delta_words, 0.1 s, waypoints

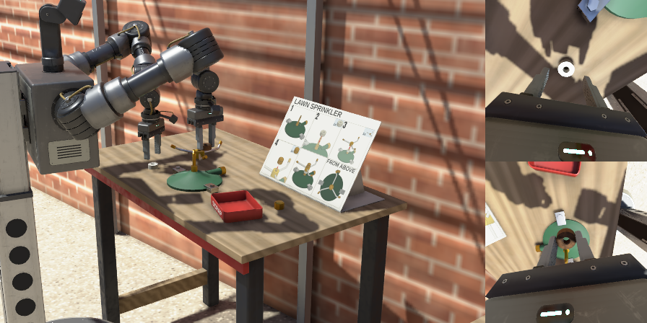R -117 615 2020, 0 100 0, -78 0 -63, 35. L -324 722 2258, 0 100 1, -40 0 -92, 64. Base. Camera 1619, 0 32 95, 100 0 0

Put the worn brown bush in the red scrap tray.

R right 27 down 6 near 57 tipaway 0 close 35 L left 2 down 15 near 1 tipaway 0 B500500500
